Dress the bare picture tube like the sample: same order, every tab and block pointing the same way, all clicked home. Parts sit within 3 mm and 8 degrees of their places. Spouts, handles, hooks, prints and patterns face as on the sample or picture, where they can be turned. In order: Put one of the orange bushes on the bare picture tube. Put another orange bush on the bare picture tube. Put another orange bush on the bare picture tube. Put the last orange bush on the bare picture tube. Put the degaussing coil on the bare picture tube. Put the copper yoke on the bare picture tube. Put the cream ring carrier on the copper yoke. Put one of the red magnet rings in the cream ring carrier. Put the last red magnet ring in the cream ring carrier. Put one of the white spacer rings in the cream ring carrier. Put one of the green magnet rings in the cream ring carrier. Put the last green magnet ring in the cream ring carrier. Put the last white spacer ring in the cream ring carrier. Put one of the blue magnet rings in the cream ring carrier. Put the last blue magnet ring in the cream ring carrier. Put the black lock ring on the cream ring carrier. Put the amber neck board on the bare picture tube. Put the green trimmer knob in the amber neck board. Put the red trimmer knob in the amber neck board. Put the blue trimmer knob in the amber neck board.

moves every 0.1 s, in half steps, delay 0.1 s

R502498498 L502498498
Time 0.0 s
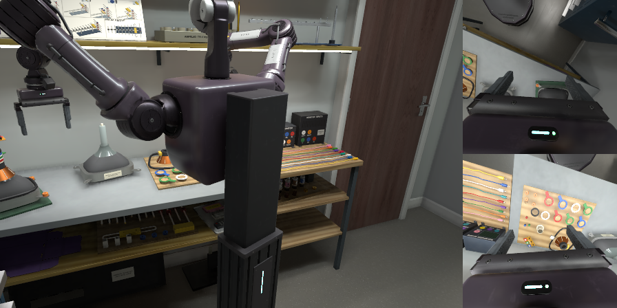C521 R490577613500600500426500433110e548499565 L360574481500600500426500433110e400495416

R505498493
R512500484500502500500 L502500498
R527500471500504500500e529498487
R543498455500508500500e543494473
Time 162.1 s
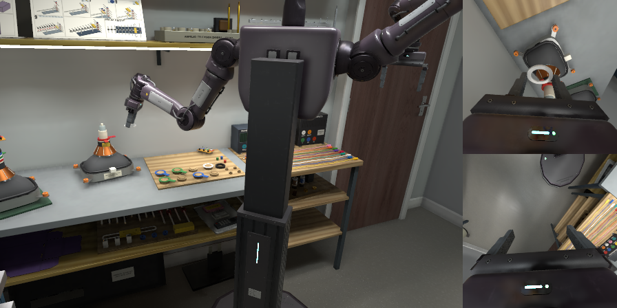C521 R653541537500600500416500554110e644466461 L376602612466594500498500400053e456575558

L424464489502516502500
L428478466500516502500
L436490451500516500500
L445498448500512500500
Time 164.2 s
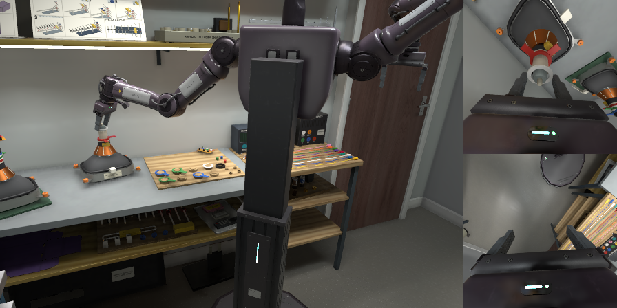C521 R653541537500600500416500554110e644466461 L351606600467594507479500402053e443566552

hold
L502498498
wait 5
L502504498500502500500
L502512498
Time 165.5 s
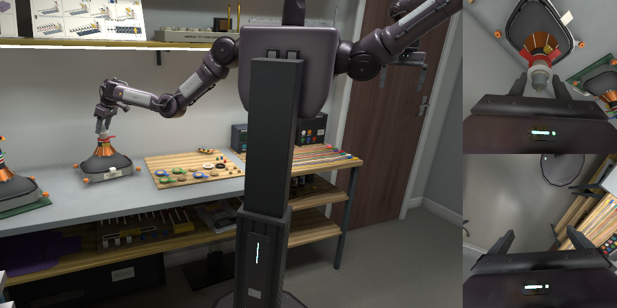C521 R653541537500600500416500554110e644466461 L351612600467594507478500402053e444566551

L502528498
L502516498
L502506498
hold
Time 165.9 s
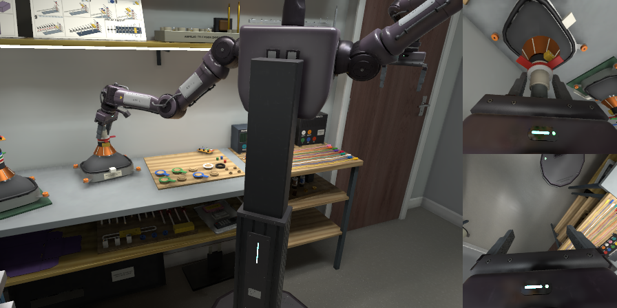C521 R653541537500600500416500554110e644466461 L351617600467594507478500402053e444567550

hold
hold
L502498498500500500510
L502498498500500500508
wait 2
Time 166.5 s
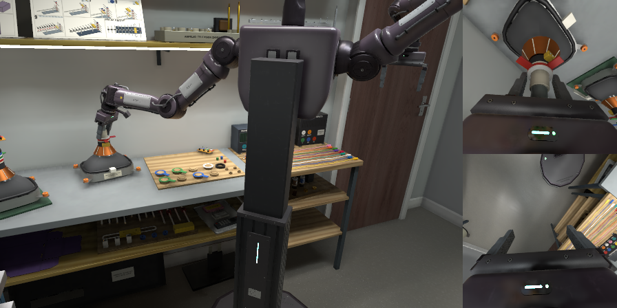C521 R653541537500600500416500554110e644466461 L351617600467594507478500402063e444567550

hold
hold
hold
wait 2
L500486498
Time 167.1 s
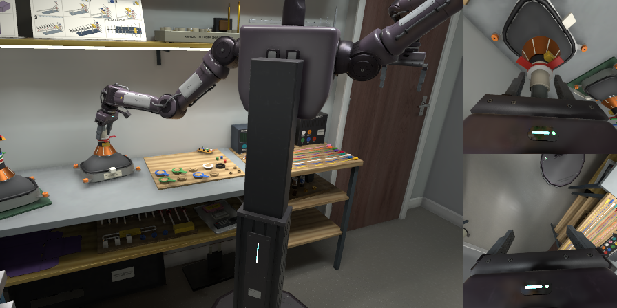C521 R653541537500600500416500554110e644466461 L351617600467594507478500402061e444567550

L502472498
L510452497
L519438494
L525430493
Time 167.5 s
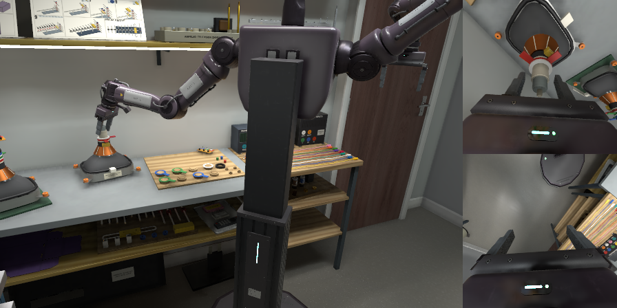C521 R653541537500600500416500554110e644466461 L353607600467594507478500402061e445568552

L533432492500498498506
L548452498500492498500
L563476507500488500500
L582504508500482500500
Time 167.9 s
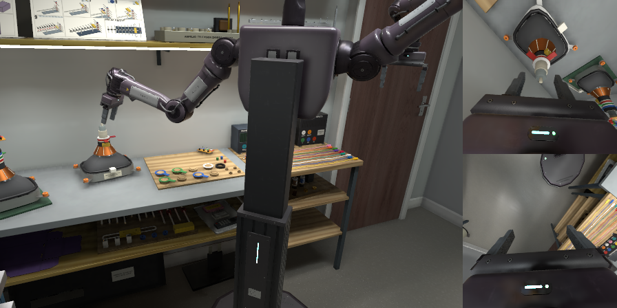C521 R653541537500600500416500554110e644466461 L363597600466594506483500401062e453573557

L594522509500478500500
L595542507500476500500e562542481
L591556503500476500500e557536467
L586564498500476498500e553530453
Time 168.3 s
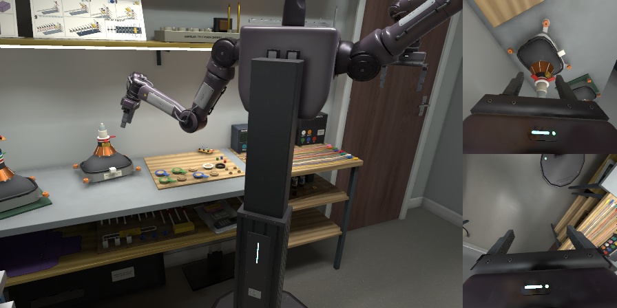C521 R653541537500600500416500554110e644466461 L384605602465594500501500400067e466583552

L586566498500476498500
L584568498500478500500
L584568498502478500500
L586568498502478498500
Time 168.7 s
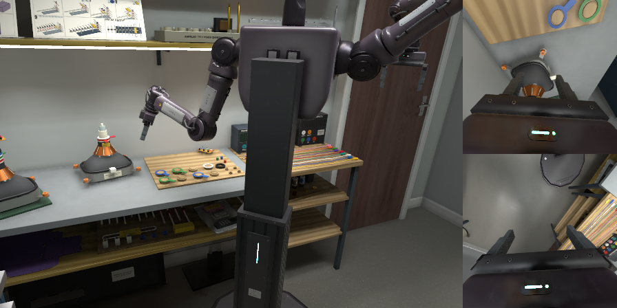C521 R653541537500600500416500554110e644466461 L403621602466594494519500402067e475587539

L585566500500478498500
L583566500500476500500
L584566498500476500500
L580564499500478500500
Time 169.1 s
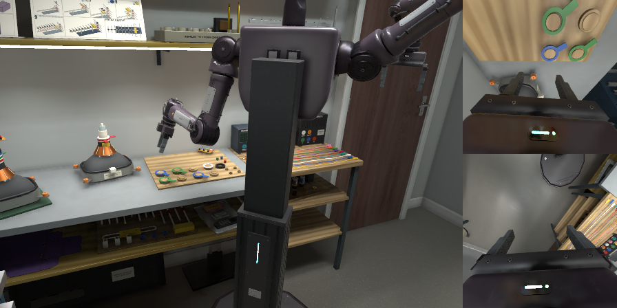C521 R653541537500600500416500554110e644466461 L422636603468594487536500407067e477586529

L570560500502482498500
L556556499502486498500
L542554499500488500500
L522542499
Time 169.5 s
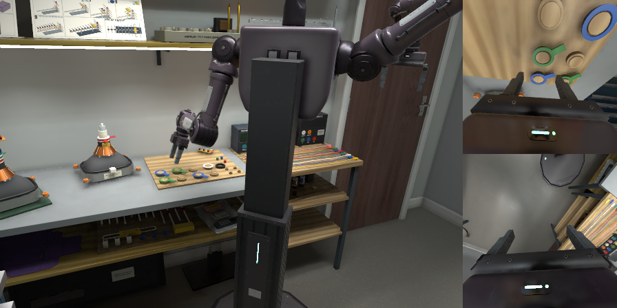C521 R654541537500600500416500554110e644466461 L435649603470594484548500412067e475585526

L506526499
L500512498
L500504498
hold
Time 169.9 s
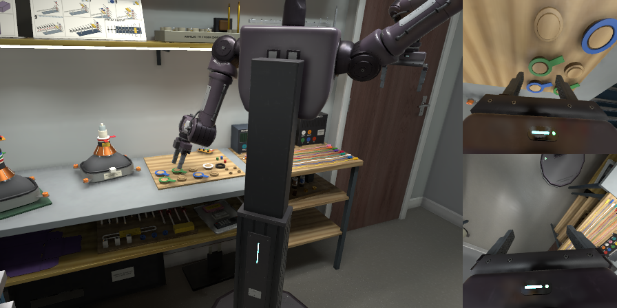C521 R653541537500600500416500554110e644466461 L436653603470594483548500412067e474585526

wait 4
L498500500
hold
hold
hold
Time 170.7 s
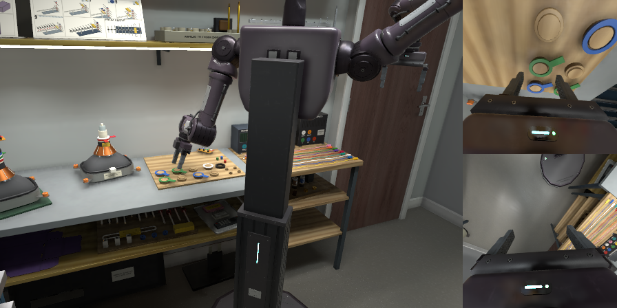C521 R653541537500600500416500554110e644466461 L436653603470594484548500412067e475585527

L500510498500498500500
L498520498
L498524498500498500500
L498522498
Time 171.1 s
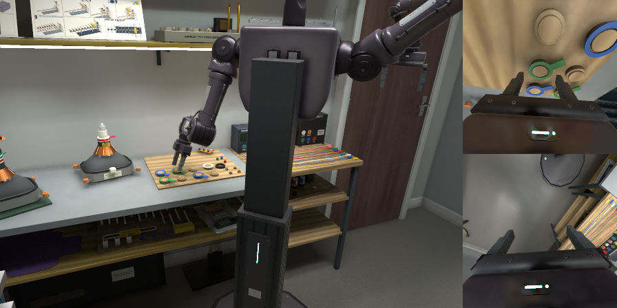C521 R653541537500600500416500554110e644466461 L436656603470594483549500413067e474585527

L500514498
hold
hold
L500498498500500498460
